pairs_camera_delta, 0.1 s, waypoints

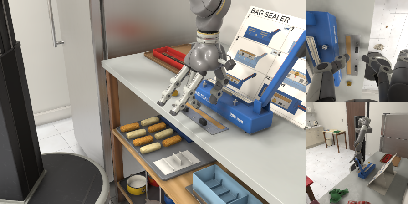R 148 -6 1023, 1 89 46, -87 23 -43, 35, tips 0 -34 176, 30 122 160, 0 24 178, -30 124 157. Base. Camera 547, -1 -89 -46

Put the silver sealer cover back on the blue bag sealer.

position x=+0 y=+0 z=+0 grip=-7 thumb thumb_x=+0 thumb_y=+3 thumb_z=-1 index index_x=+0 index_y=+2 index_z=-2 middle middle_x=+0 middle_y=-5 middle_z=-1 ring ring_x=+0 ring_y=-1 ring_z=+1 | base forward=+0 left=+0 turn_left=+0.0
